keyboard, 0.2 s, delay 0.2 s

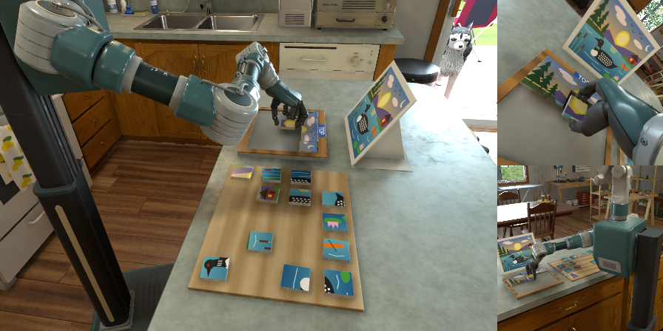R 108 498 920, -1 100 -1, 99 0 -16, 46, tips 15 16 124, 24 77 126, 7 77 125, -10 42 57, -22 41 52. Base. Camera 1472, -1 58 81, 100 2 0

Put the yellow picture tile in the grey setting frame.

> d1 f2 w3 x15
